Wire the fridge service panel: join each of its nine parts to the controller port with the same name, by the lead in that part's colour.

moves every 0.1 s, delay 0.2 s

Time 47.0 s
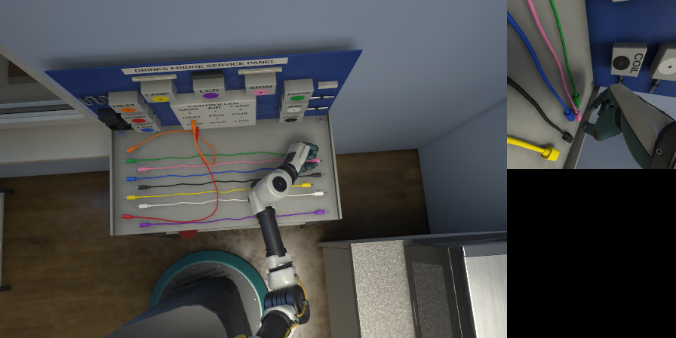C580 R551808315576565503496499600010t515529624i515565625m506544574r490540566l479539560e525772210

R499514498500501500500
R499511499
R499506500
R499502500
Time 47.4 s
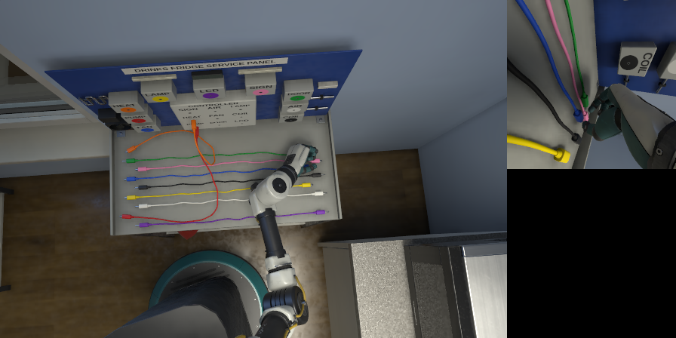C580 R551813314575566503497500600010t515529624i515565625m506544574r490540566l479539560e524773210

Rt501506499i501494499l500501499
Rt502515496i502486496m500500497r500500497l500500498
Rt503522493i504479492l501500497
Rt502515495i503484494m500500497r500500497l501500497
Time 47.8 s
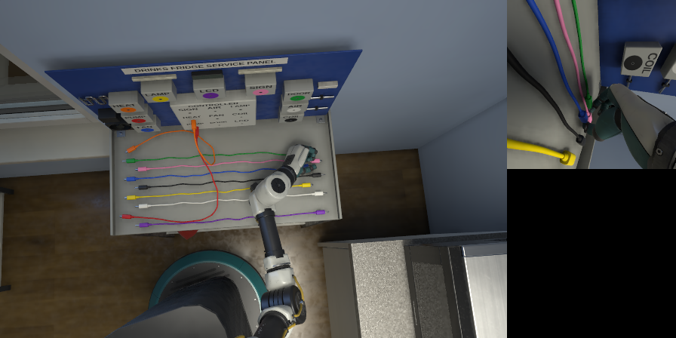C580 R551815314575566503497499600010t514529624i515564625m506544574r490540566l479539560e523773210

Rt501503499i501494498m500500497r500500497
Rt500494502i500503501m500500497r500500497l501500497
Rm500500497r500500497l500500498
Ri499503501m500500499r500501499l500501499
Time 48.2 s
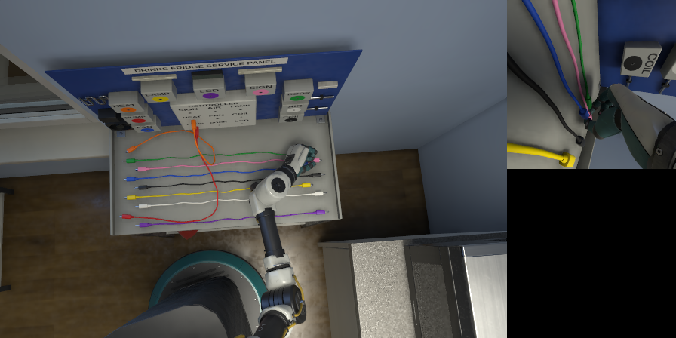C580 R551815314575566503497499600000t515536622i516559624m507544571r490540562l479539556e523773210

Rm500500501r500501502l500501502
Rm500500503
Rt501505499i500496499r500500503l500500502
R500502499t502514496i502488496m499500500r499500500l500499500
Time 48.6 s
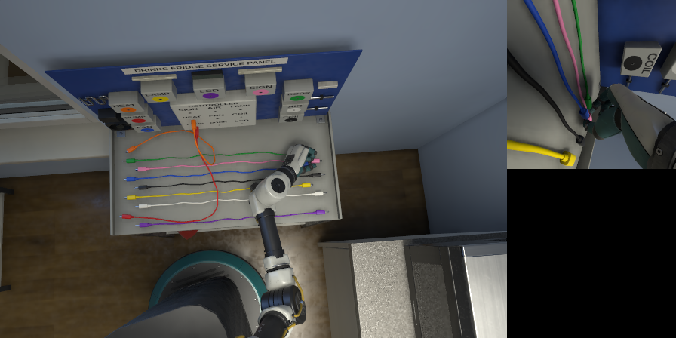C580 R551815314575566503497499600005t514532624i516560624m507544569r490541561l479540555e523773210

R500503499t503522492i504479492m500500497r500500497l500500498
Rt503521492i504478491
R499500498499499500500i504478491m500500497l501501498
R498496497m500500497r500501497l500501498
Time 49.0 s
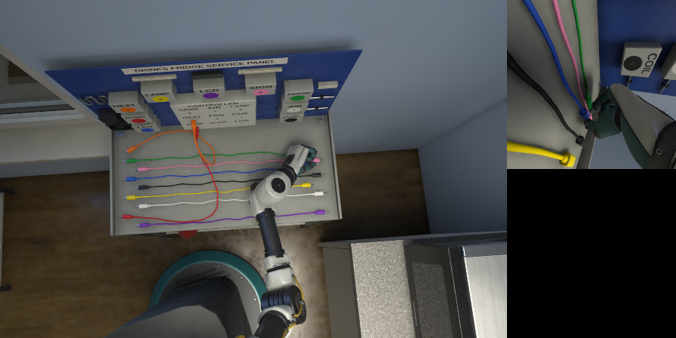C580 R551815314575566503497499600000t515536623i516559624m506544570r490541562l479539556e523773210

R494489498498495500500t503520492i503478490m500500497l500501498
R489480499498490500500t502518493i503482492m500500497r499501497l500500498
R481475499498484500500t502510496i502489496m500500497l500501498
R471471499498480500500t502507498i501492498m500501498r500501498
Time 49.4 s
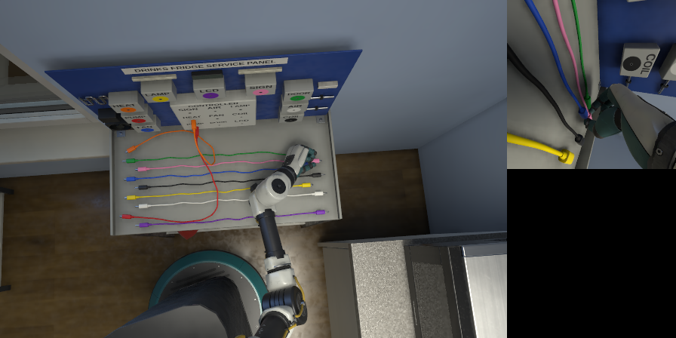C580 R551813314575566504494500600000t515536623i516558624m507544566r490542558l479541553e524773209

R461466500498477500500t502508498
R453464500498475500500r500501499
R446464500498473501500t502511497i501489496
R442463500498473501500t502514495i501487494
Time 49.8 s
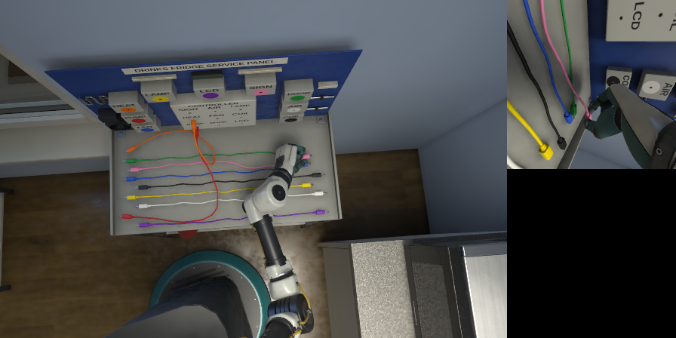C580 R540803315572566522469503595002t515535623i517558625m507545563r490542556l478542551e527773204

R441464500498473501500t502516494i502484493
R441464500498473500500t503519493i503482493
R440465501499473500500t503521492i504480492
R439466501499473501500t503522491i504479491
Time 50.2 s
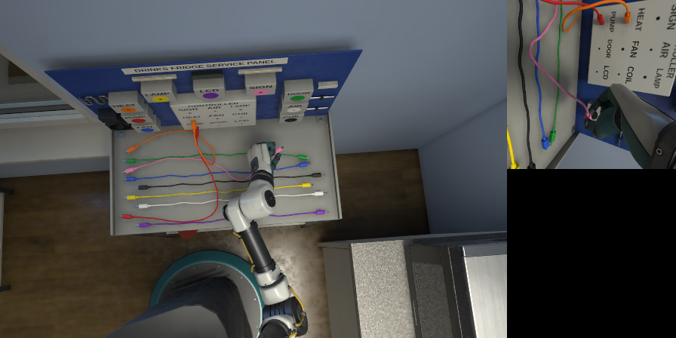C580 R518789316559567544437504577001t515535624i516558624m507545563r490543556l478542551e523775203

R440468502499472501500t503523491i501478490
R443470502499472501500t506522491i498478489
R446472504499472501500
R449473506499473500500t509523491i503478490
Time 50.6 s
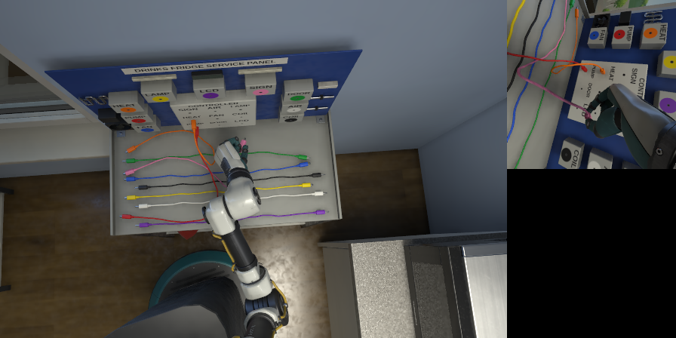C580 R494776317539568562413505549000t511536623i518557625m507545563r490543556l478542551e511776209

R455477508499474500500
R462481510499476500500
R473486511499480500500
R483490510500484499500
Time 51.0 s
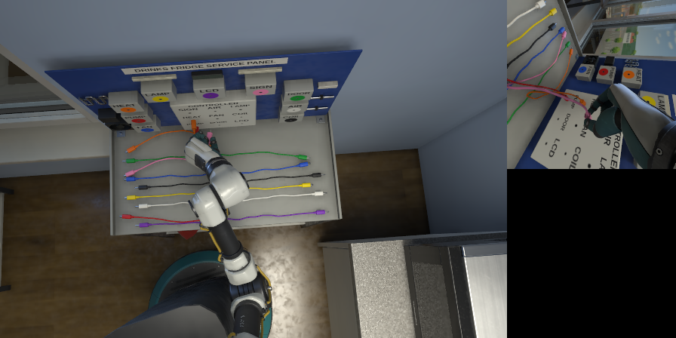C580 R475766319517568571402506518001t514535624i516557625m507545563r490543556l478542551e501774220

R490494509500490499500t502524490
R494497508500495500500
R497497507t501517494i503485494
R499498504t500510497i501491497
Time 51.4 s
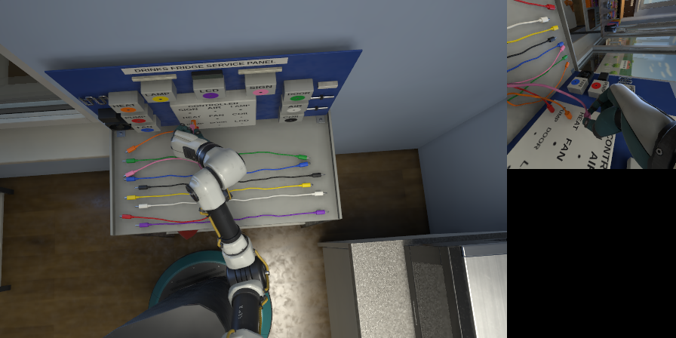C580 R464762324499568573401507491001t517535624i516557625m507545563r490543556l478542551e501769230

hold
R499499500
hold
hold
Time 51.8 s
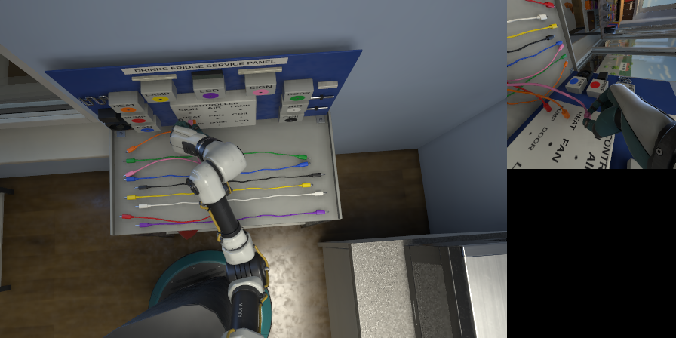C580 R463761326497568573401507490001t516535624i516558625m507545563r490543556l478542551e500768232

hold
R499499502501497500500
R499499505501495500500
R500499506501496500500
R499499505
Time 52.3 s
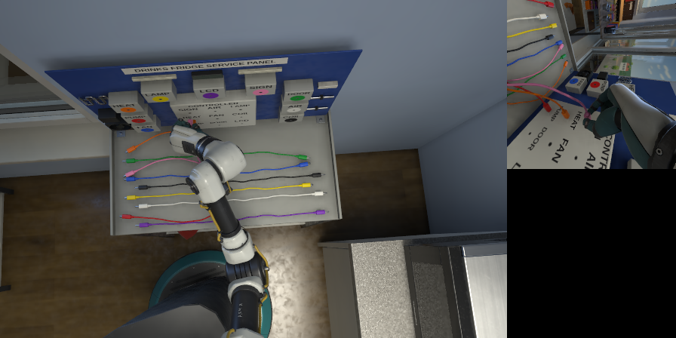C580 R463761327496568573401506489002t516535624i516558625m507545563r490543556l478542551e501768232

R499498505
R498498506
Rt499512496i502489496
Rt499514495i503486495
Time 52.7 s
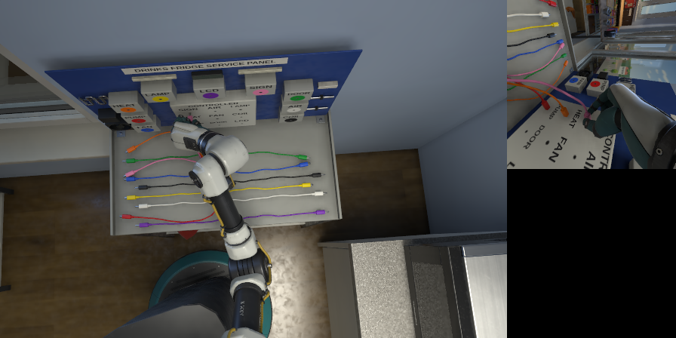C580 R463762329494568573401506485002t516535624i516558625m507545563r490543556l478542551e502767234

Rt499517494i503484494
Rt499519493i503482492
R499499502t499521492i503479491
Rt501531485i506470483
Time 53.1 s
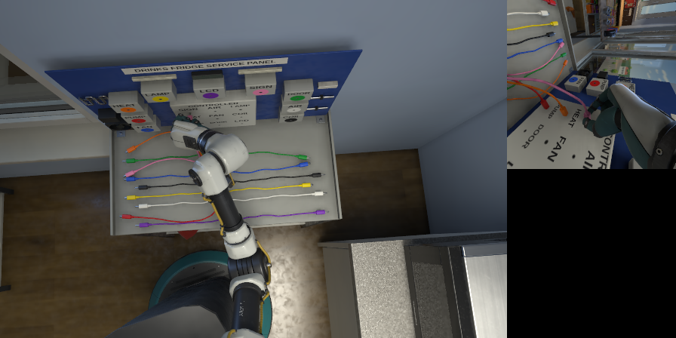C580 R463762330494567574401507485001t517535624i517558625m507545563r490543556l478542551e502766235

R499499503t502534483i507468482
R500499504i507467482
R500499506t501534483i507467481
hold
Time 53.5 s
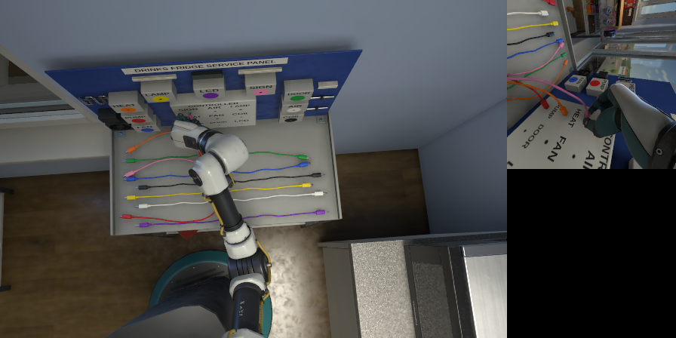C580 R463762330494568573401506485000t517536624i516557625m507545563r490543556l478542551e502766235

R499500506
hold
hold
hold
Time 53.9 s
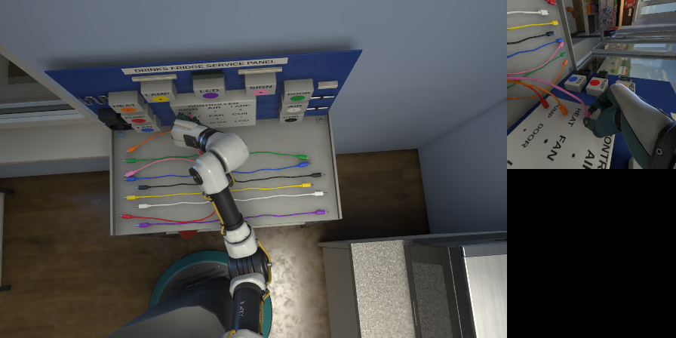C580 R463761330493568573401506485000t517536624i516557625m507545563r490543556l478542551e502766236

R499500505
R499500506
R499500508
R499499509
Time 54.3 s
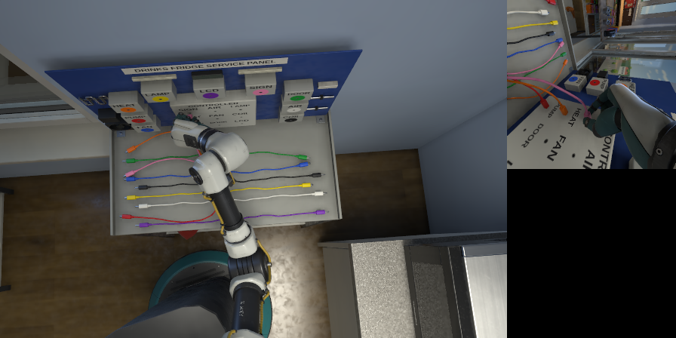C580 R463762331493568573401506485000t517536624i516557625m507545563r490543556l478542551e502766236

R499500511t500533483
R500501512
R500502511t503533483
hold
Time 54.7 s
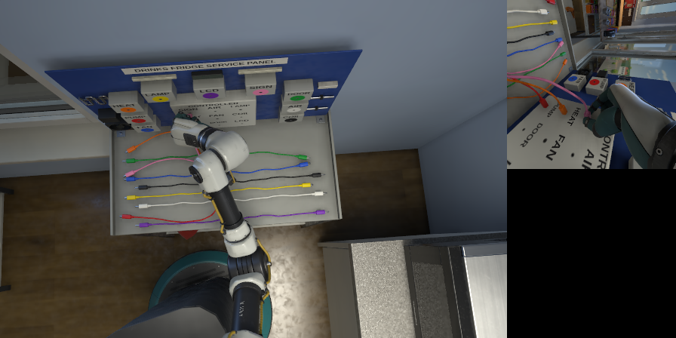C580 R463761331493568573401506485000t517537623i516557625m507545563r490543556l478542551e502765236

R500502507
hold
R500502506
R499501505
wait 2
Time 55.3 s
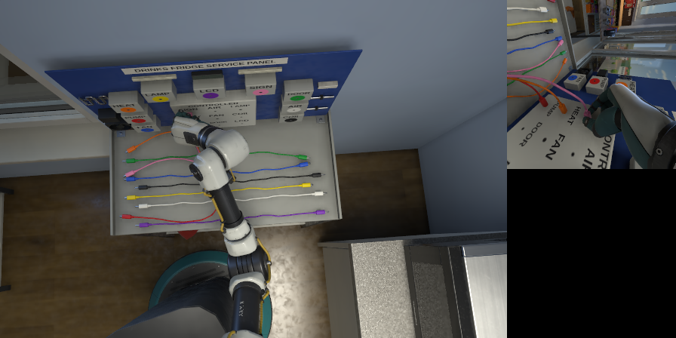C580 R463762332493567573401506485000t518537623i516558625m507545563r490543556l478542551e502765237

R499500502
R498500499
R498500497
R498500495
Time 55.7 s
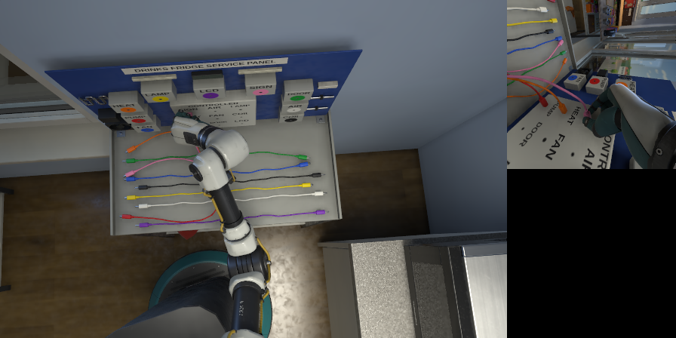C580 R463761332493567574401506485000t518537623i516558625m507545563r490543556l478542551e501765237

R498499495
R498499495
hold
hold
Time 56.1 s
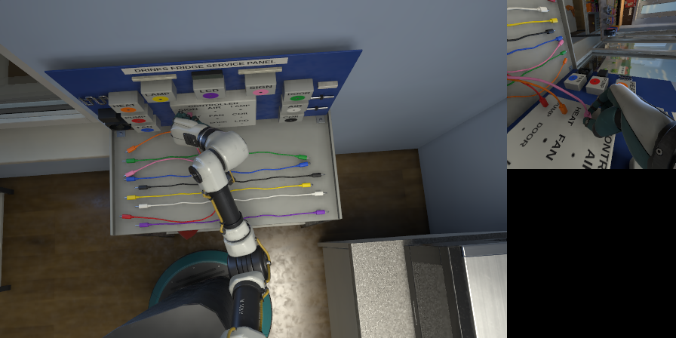C580 R463762332494567574401507486000t517536623i516557625m507545563r490543556l478542551e501766236

Rt501518493i503482493
Rt501500500i500499500
Rt500498500i500502500
Rt501496500i500504500
Rt501497499i500504499
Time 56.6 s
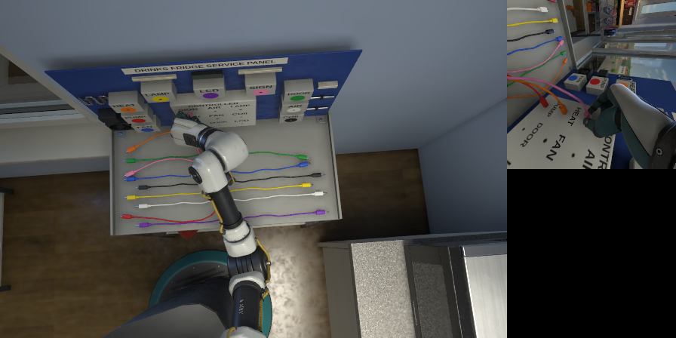C580 R463762331494567574401507486001t516535624i516558625m507545563r490543556l478542551e501766235

hold
Ri500501500
Rt499498501i499501501m500498503r500499504l501498502
Ri499501501m500497505l501498503
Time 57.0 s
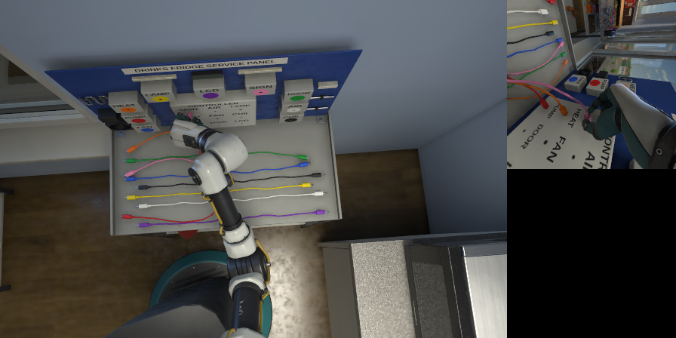C580 R463762330494567574401507485007t517531623i516562624m507545563r490543556l478542551e501766235

Rt498499501m500500506r500498507l501498506
R500494496i500501500m500500504
R500486491t499500500m500500503r500500504l500499503
R502479488500503500500m500500502r500500502l500500502
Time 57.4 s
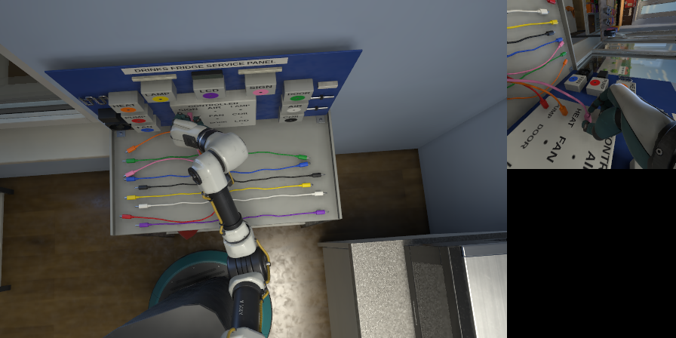C580 R463762331494567574401506485009t516529624i515564626m507542566r490542559l479540553e501766235

R506477489501510501500m500500502r500500502l500500502
R513483492501518501500m500500502
R523492495501526501500m499500502r500500502
R533501497501530501500m499500502
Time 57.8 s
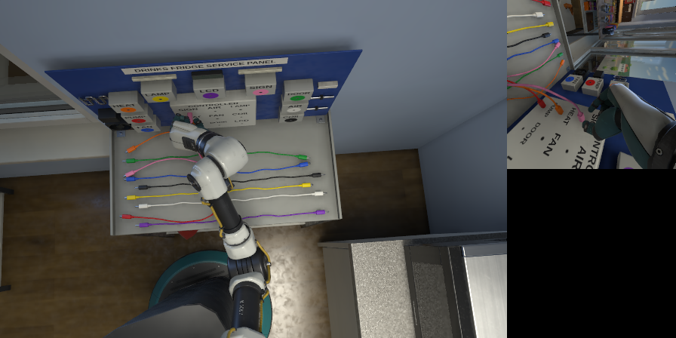C580 R464755328497567574401506491010t515529624i515565626m507543570r490541564l479539558e501766235

R541510498502532501500m500500502
R547518497501532500500m500501502
R551525497501532499500
R553530496501533498500
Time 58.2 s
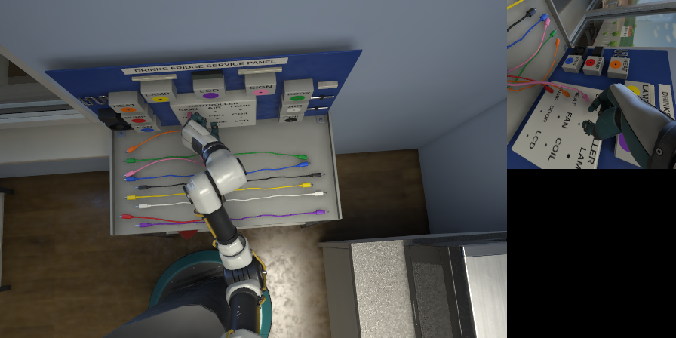C580 R477755326524566571404504529009t515529624i515565626m506543573r490541566l479539559e499770228

R554535496501532498500
R554538496501532498500
R556541496501532498500
R555543495501533498500
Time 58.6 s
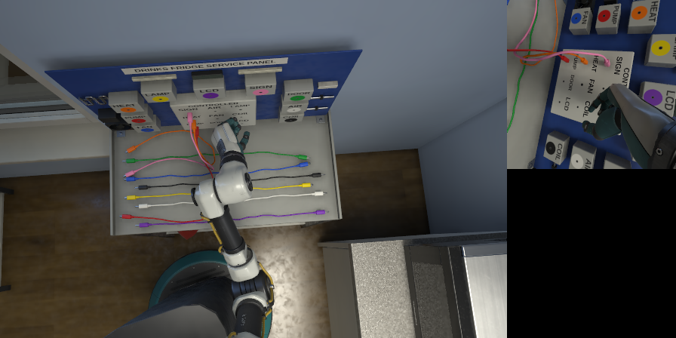C580 R499767325552566554425504567010t515529624i515565626m506543574r490541566l479539559e505774219

R554545496502532498500
R551547496502532497500
R546546496502531497500
R538542496502529498500
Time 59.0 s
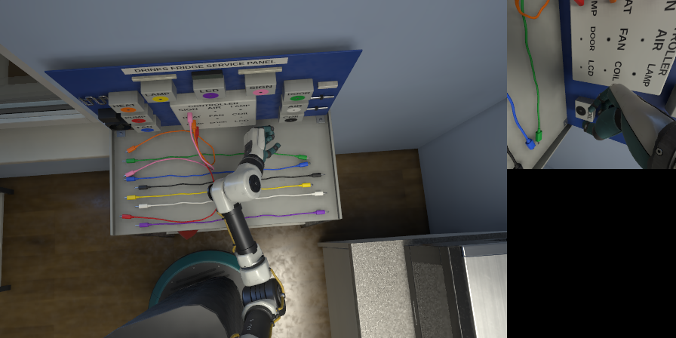C580 R522784322571565527461504592010t515529624i515565626m506543574r490541566l479539559e512775214

R529537497503525498500
R520529498502520498500
R512521498501514499500
R506511498501508500500
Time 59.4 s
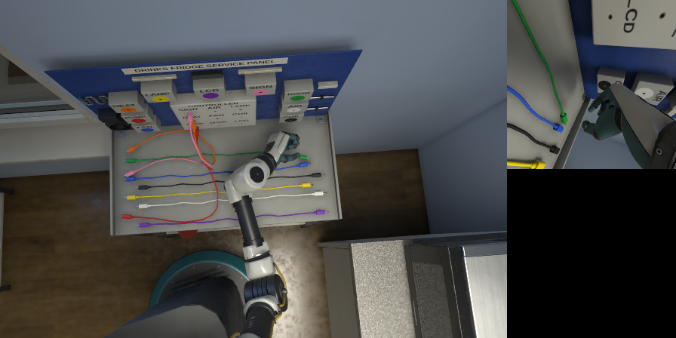C580 R538801320578562500499501600010t515529624i515565626m506543574r490541566l479539559e512774218

R502505498501504500500
hold
R500499499
hold
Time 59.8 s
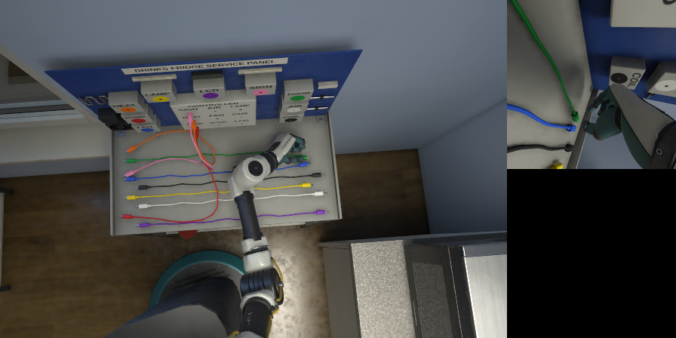C580 R542808319578562489514500599010t515529624i515565626m506543574r490541566l479539559e509772221

hold
R499505499500502500500
R498511499500504500500
R498515499
R499515499
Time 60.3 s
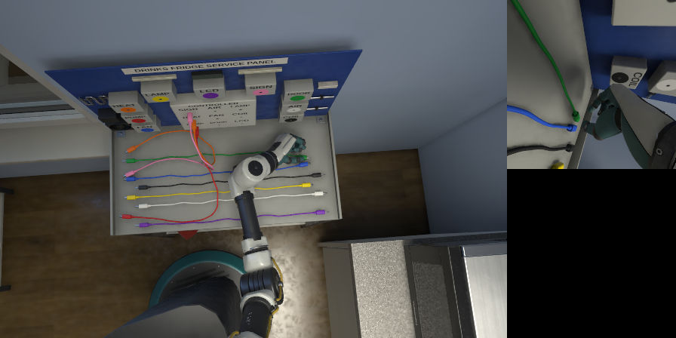C580 R542809319578562488515500599010t515529624i515565626m506543574r490541566l479539559e509772222

R499511498
R499506497
R499503497500500500500
hold
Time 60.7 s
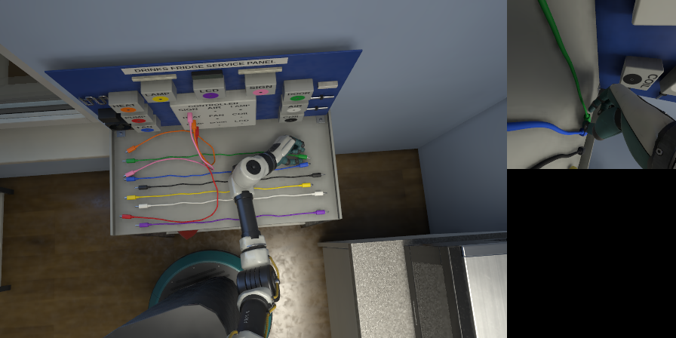C580 R542815319578562486518500598010t515529624i515565625m506543574r490541566l479539559e507772223

Ri500499500
Ri500498500
hold
Rt501504501i501494500
hold
R499503498t501505500i501493500
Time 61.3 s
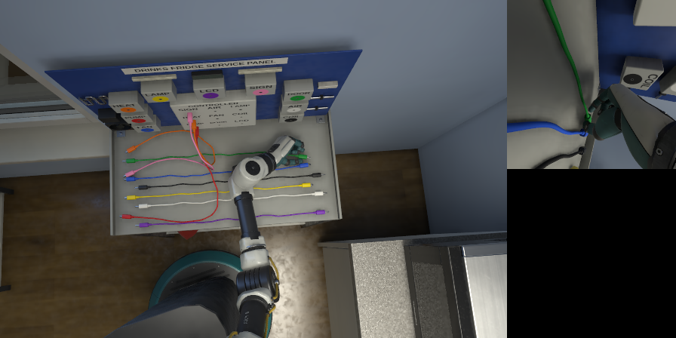C580 R542815319578561487517499598010t514530624i515565626m506544574r490541566l479539559e507772223

Rt501507499i501491499
Rt501507499i501490499
Ri502489499
Rt501503499i502490497
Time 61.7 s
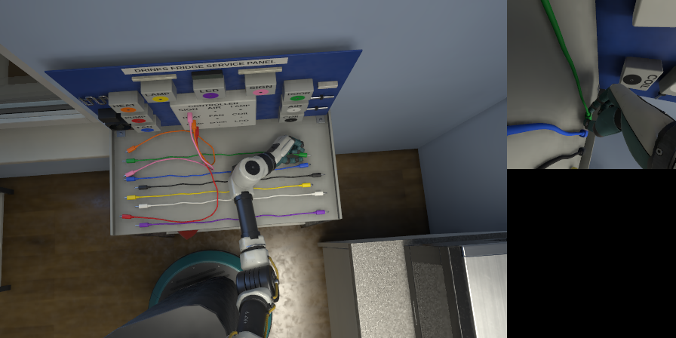C580 R541815319578561487517499598003t514535624i515563627m506544574r490541566l479539559e507772223

Rt502512496i504481493m500500498r500500498l500500499
Rt503521491i505473488m500500497r500500497l501500497
Rt503525489i506470486m500500497
Rm500500497r500500497
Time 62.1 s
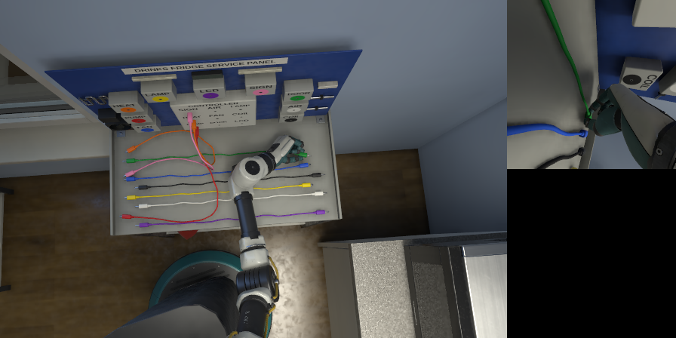C580 R542815319578561487517499598000t515537624i516560627m506544573r490541565l479539559e507772223

Rm500500497r500500497l501500498
R500501496m500500497l500500498
R499497496499499501500m500500497r500500497l500500498
R498492496499495501500m500500497l500500498
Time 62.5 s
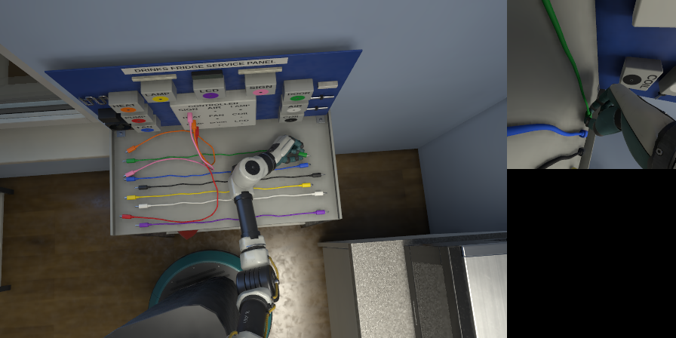C580 R541815319578561487517499598000t515538624i515560627m506544569r490541562l479539556e507772223

R495488498499490501500m500500497r500500497l500501498
R491485498499485501500t502517493i504478491m500500497l500501498
R486484497499480501500t501510497i503485495m500500497r500501497l500501498
R482483496499476502500
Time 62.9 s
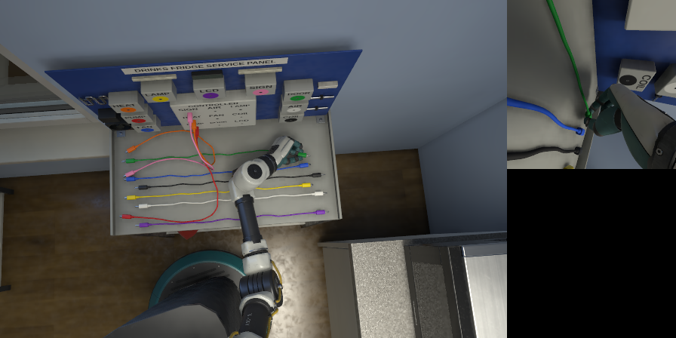C580 R540812319578562493508500600000t515538624i516559626m506544566r490540559l479540553e509773220

R478482495499474502500t501512496m500501498l500501499
R475482495499473502500t501516495i502483494r499501499
R472483495499473502500t502518493i502481492r499502499
R470483496499472502500t503521492i503478491l500501500
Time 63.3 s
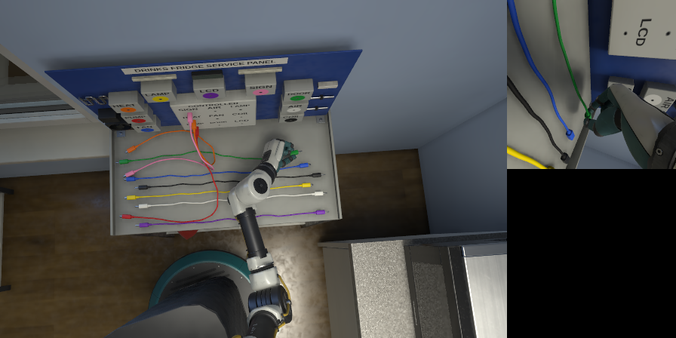C580 R533806318575564518476502597001t515536624i517559626m506545563r491541556l478541551e515775210

R469484496499473502500t503523491i504476490
R468486496500473502500t504525489i505474488
R467487497500473502500t504526489i504473488
R467488498500473501500
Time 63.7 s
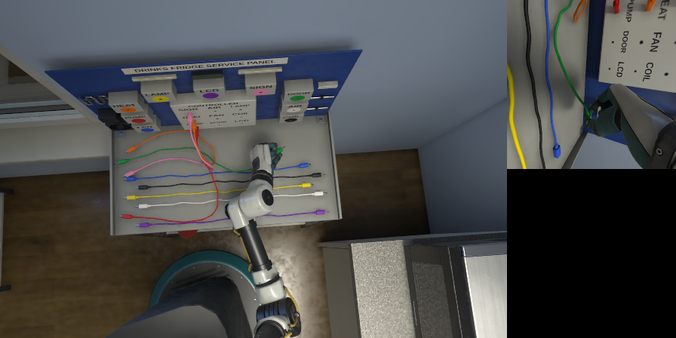C580 R521800318561566543442501581000t515537624i518558626m506545563r490543556l478542551e520776202

R465489498500472501500t504525489
R464490499501472502500
R464492501501472502500
R464495503501473501500
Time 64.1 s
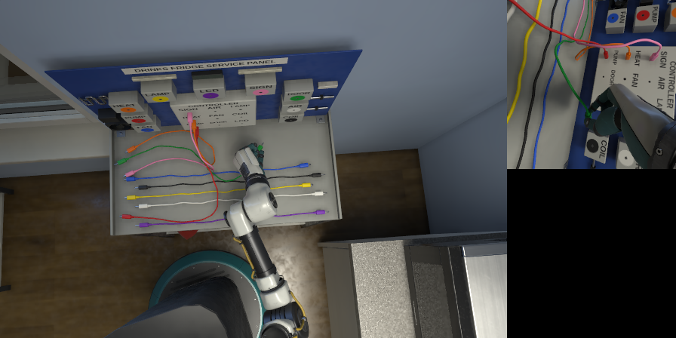C580 R508796317543566561418500558000t514537624i516558626m506545563r490543556l478542551e524775199

R463497506501473501500
R465499509501474501500
R469500511501476501500
R476501511501480500500
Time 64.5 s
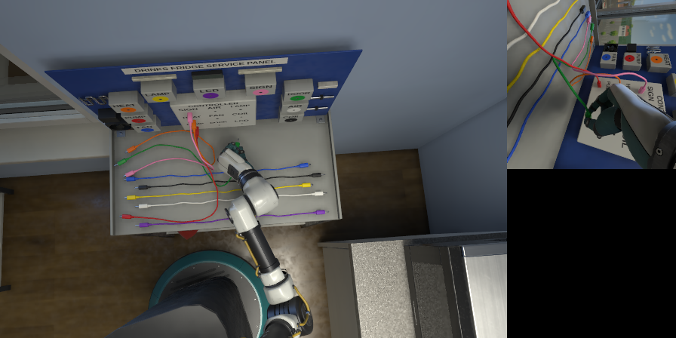C580 R491794319513565575402498519000t514537624i516559626m506545562r490543556l478542551e527773203

R483502510501484500500
R489501510500489500500t503521492i504474489
R495500509t502514495i502481493
R498499507t502511497i502484495
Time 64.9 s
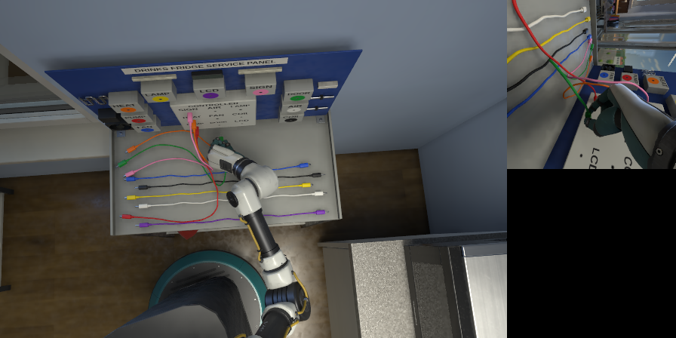C580 R482795323495564577400498496000t514537624i516559626m506545562r490543556l478542551e526771212

R499499504
R499498502t502512496
R499498501t502514496
hold
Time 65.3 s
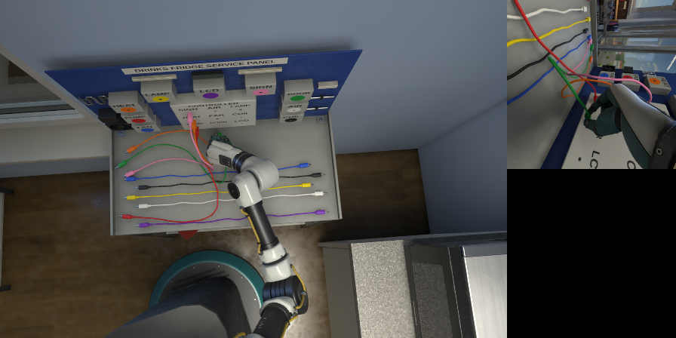C580 R481795327491564576400497491001t514535625i516558626m506545562r490543556l478542551e524770217

hold
hold
R499498501501500500500
R499498502502500500500
R498498504502500500500
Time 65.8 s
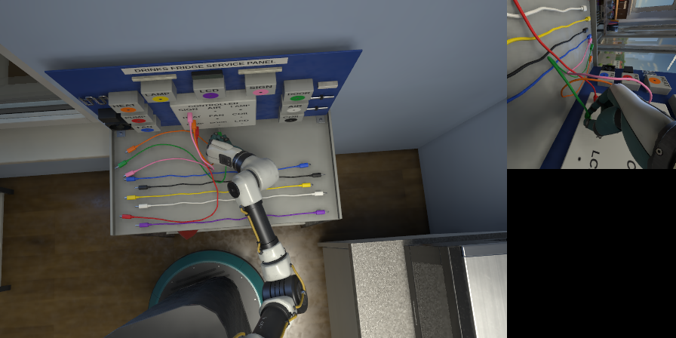C580 R480795327491564576400497491001t514535625i516558627m506545562r490543556l478542551e524770217

R498499505
R498498506
R499498506
Rt501515495i502485494
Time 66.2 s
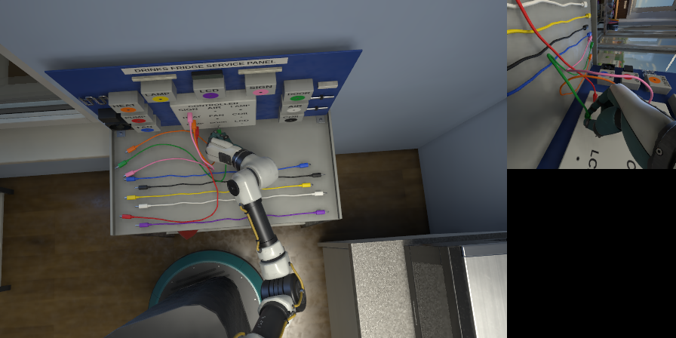C580 R480795329491563578400497491001t514535625i516558627m506545562r490543556l478542551e523770218

R499498504t501518493i503482493
R499499504t501521492i503480492
Rt502523491i504478491
Rt502525490i505476489
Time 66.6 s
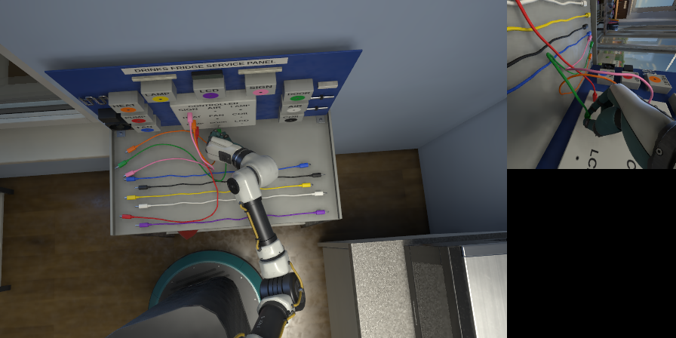C580 R480795329491563577400497491001t515535625i516557626m506545562r490543556l478542551e522770219

Rt503535482i507466481
R500498505t504538481i508464479
R500498507t504538480i508464479
R500498508
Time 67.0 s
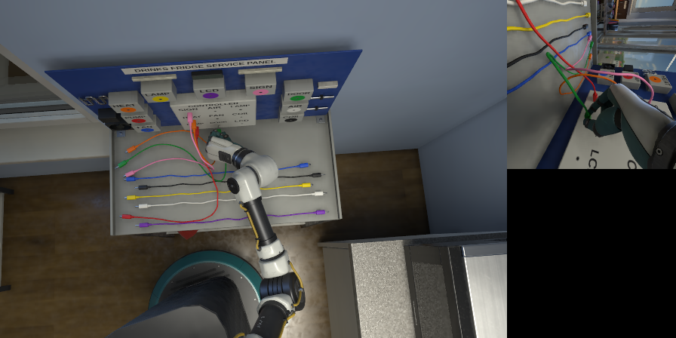C580 R480795329491563577400497491000t515536624i516557626m506545563r490543556l478542551e522770219

R500498509
R500499511
hold
R499499511i508463478
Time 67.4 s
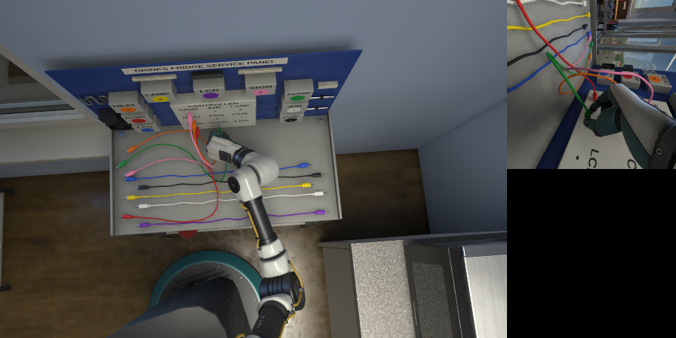C580 R480795330491563577401497490000t515536624i516557626m506545563r490543556l478542551e522770220

hold
hold
hold
R500497511
